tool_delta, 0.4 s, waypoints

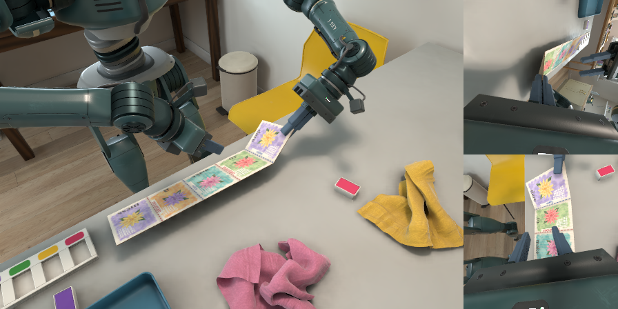R -66 435 468, 46 77 44, 68 1 -73, 44. L 108 465 530, -69 65 -32, -68 -73 -5, 0. Base. Camera 554, -3 71 70, 100 4 0

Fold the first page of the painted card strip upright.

R499460446488499514500 L470516487492524546499 B500500500
